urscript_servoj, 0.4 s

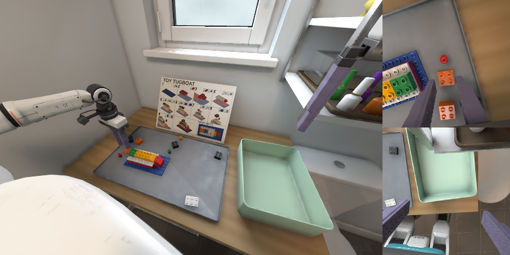R joints 135 25 -106 86 -50 98 -122, 426 -112 359, 0 0 -100, 0 -100 0, 128. L joints 110 97 -116 102 -93 85 9, 331 540 57, 0 0 -100, -5 100 0, 36. Torso joints 376. Base. Head 31 40. Camera 142 44 515, 65 40 -64, 52 -85 0
servoj([2.3640, 0.4346, -1.8508, 1.5002, -0.8701, 1.7107, -2.1286]) # right
rq_move(0) # right
servoj([1.9120, 1.6969, -2.0159, 1.7853, -1.6303, 1.4782, 0.1495]) # left
rq_move(182) # left
set_torso([0.376])
set_base([0.000, 0.000, 0.0000])
set_head([0.5489, 0.6989])

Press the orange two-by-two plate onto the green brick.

servoj([2.3635, 0.4337, -1.8510, 1.4990, -0.8702, 1.7109, -2.1291]) # right
servoj([1.8903, 1.6903, -2.0352, 1.7816, -1.6352, 1.4362, 0.1497]) # left
